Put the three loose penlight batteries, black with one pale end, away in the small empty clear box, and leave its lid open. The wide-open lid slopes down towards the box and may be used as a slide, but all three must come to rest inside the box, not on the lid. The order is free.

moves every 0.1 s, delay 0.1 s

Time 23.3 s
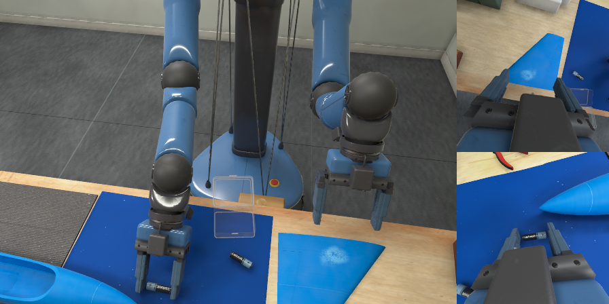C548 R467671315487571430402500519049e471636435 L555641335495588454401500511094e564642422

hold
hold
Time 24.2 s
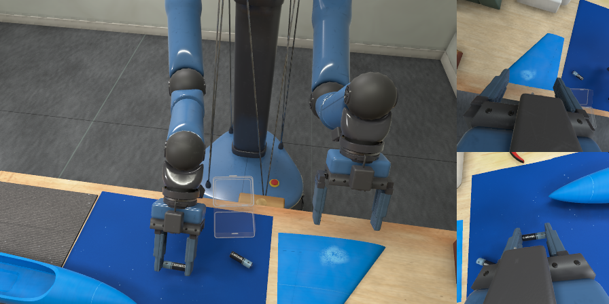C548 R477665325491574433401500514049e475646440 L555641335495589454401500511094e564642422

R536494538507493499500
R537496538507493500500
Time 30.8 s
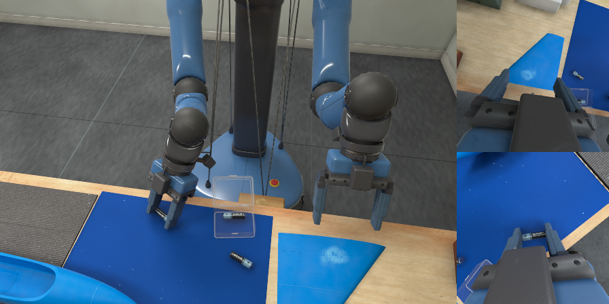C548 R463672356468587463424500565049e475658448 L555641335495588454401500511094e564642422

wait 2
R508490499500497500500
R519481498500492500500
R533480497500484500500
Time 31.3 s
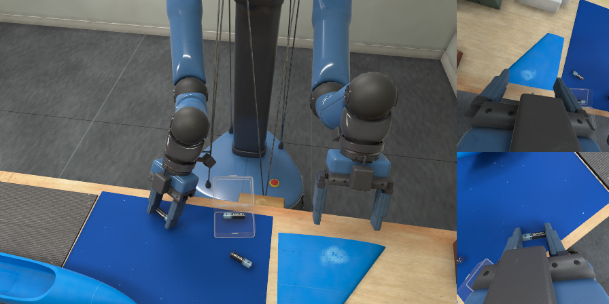C548 R465671356469587462423500563049e475658448 L554641335495588454401500511094e564642422

R544484496500476500500
R548487495500472500500
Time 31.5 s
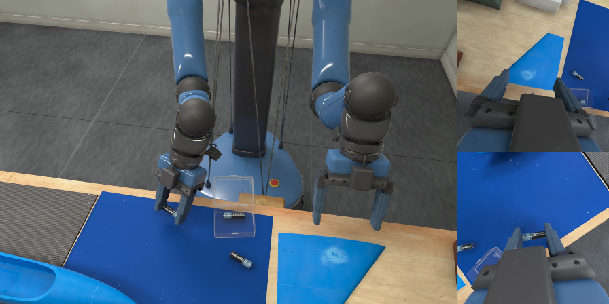C548 R472666355474587459416500554049e477656447 L554641335495588454401500511094e564642422

R549491494500471500500
R547495495500473500500
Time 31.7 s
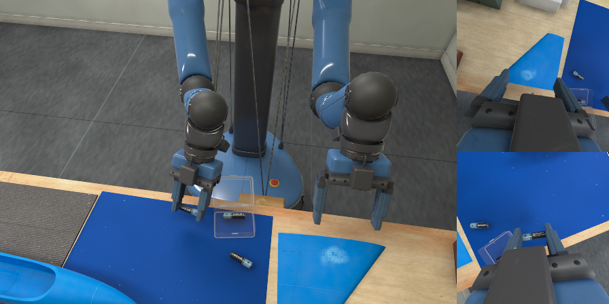C548 R482663354483587454406500535049e480655447 L555641335495588454401500511094e564642422

R544497496500476499500
R536499497500483499500
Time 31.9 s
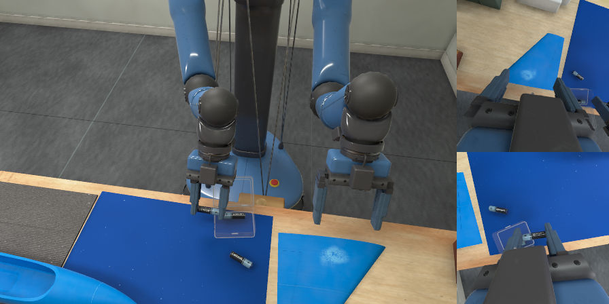C548 R493662353492587452401499515049e483654447 L555641335495588454401500511094e564642422

R526501498500490500500
R514502499
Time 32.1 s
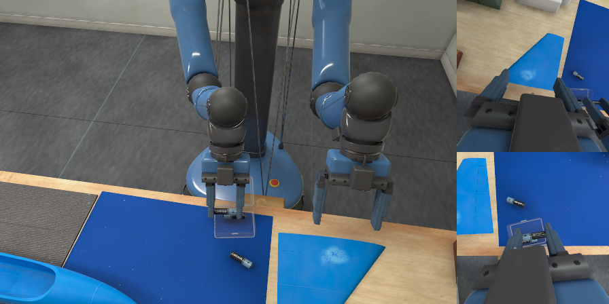C548 R503662352500587451400500499049e486653446 L555641335495588454401500511094e564642422

hold
R499500500499500499500
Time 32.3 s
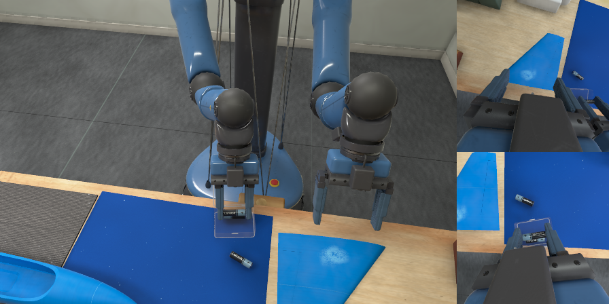C548 R505662352501587452400499497049e487652446 L555641335495588454401500511094e564642422

hold
R499500501500500500500
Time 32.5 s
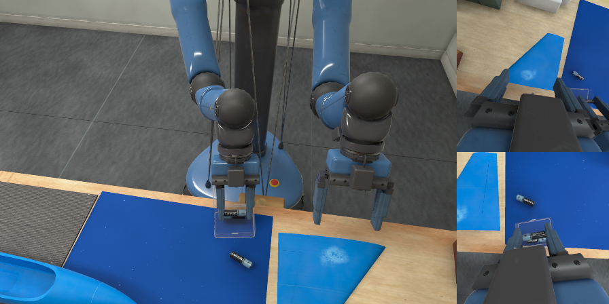C548 R505662351502587451400500497049e486653446 L555641335495588454401500511094e564642422

R500500501
R500506501
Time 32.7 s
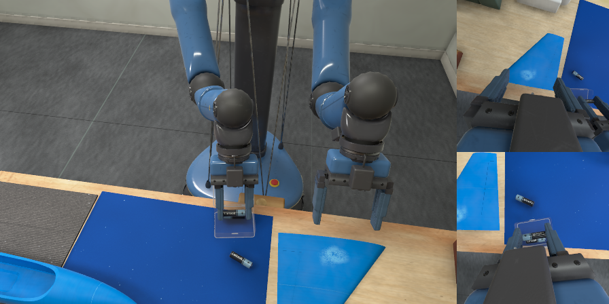C548 R505663352502587451400500497049e486653446 L554641335495588454401500511094e564642422

R500512501
R500517501
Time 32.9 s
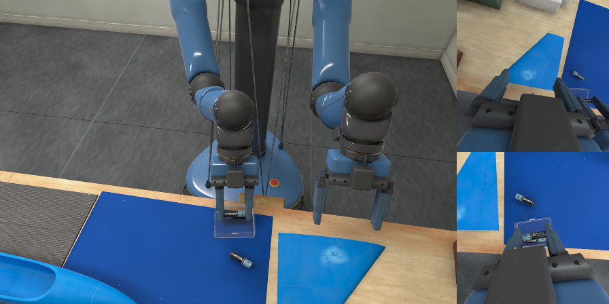C548 R505665352502587451400500497049e486653447 L555641335495588454401500511094e564642422

R500517501
R500512502
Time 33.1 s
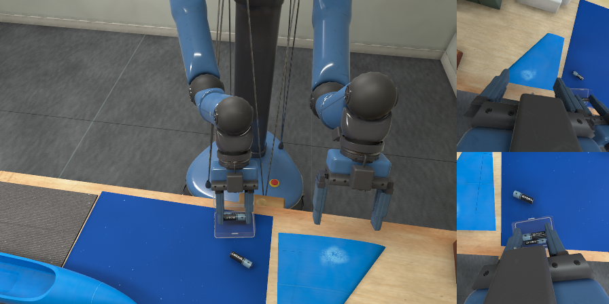C548 R505668352502587451400500497049e486655448 L555641335495588454401500511094e564642422

R500507505
R500502505
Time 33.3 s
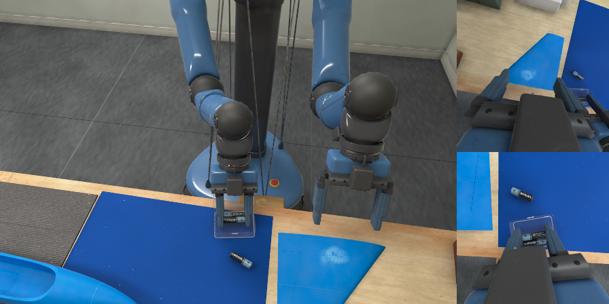C548 R505671352502587451400500497049e486657449 L554641335495588454401500511094e564642422

R500501504
hold
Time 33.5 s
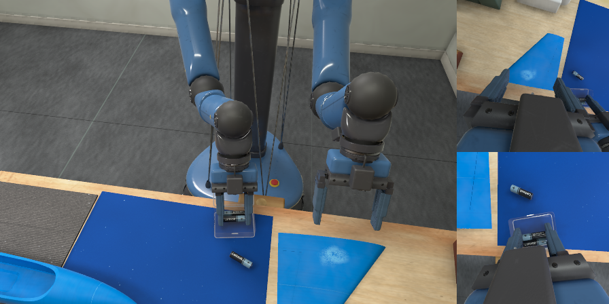C548 R505671353502587451400500497049e486658450 L555641335495588454401500511094e564642422

R499500501
hold
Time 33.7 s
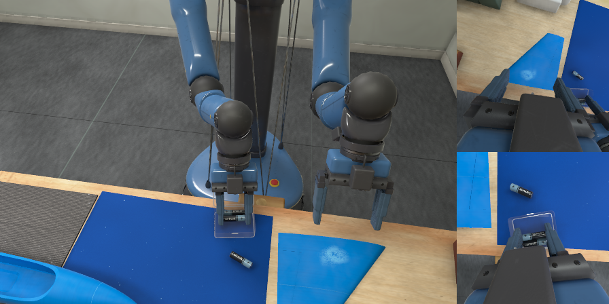C548 R505672354502587451400500497049e486658450 L555641335495588454401500511094e564642422

R500499501
R500499501500501500510 L500499500499500500471
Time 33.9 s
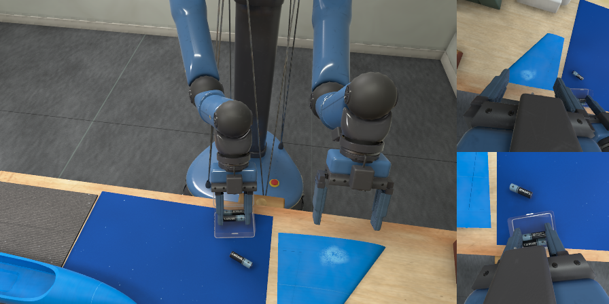C548 R505671354502587451400500497049e485659450 L555641335495588454401500511094e564642422

R500500500500501500506
R500500500 L500500501500500500500
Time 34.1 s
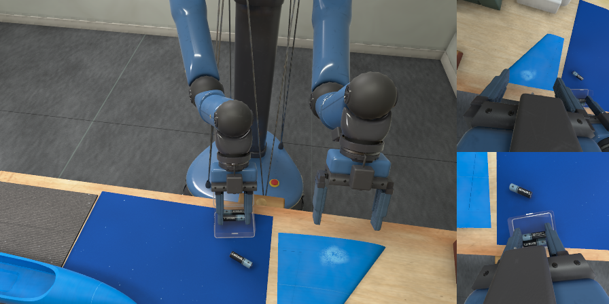C548 R505671354501587451400500498049e486659450 L555641335495588453401500511094e564642422

hold
hold
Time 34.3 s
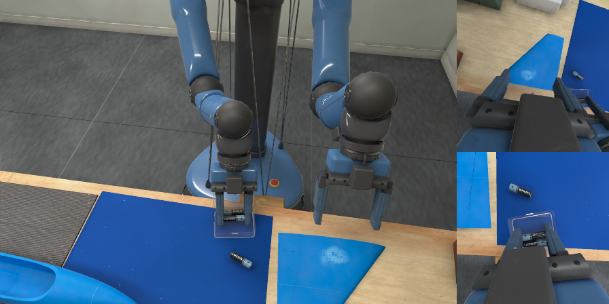C548 R505671354501587451400500498053e486658450 L555641335495588453401500511084e564642422

hold
R500497501 L499500500
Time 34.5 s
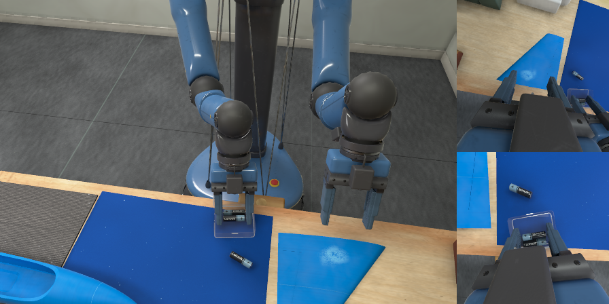C548 R505671354501587451400500498055e486658450 L555641335495588453401500511065e564642422

R500486501 L491500501500503500500
R499474500 L481501502499506500500
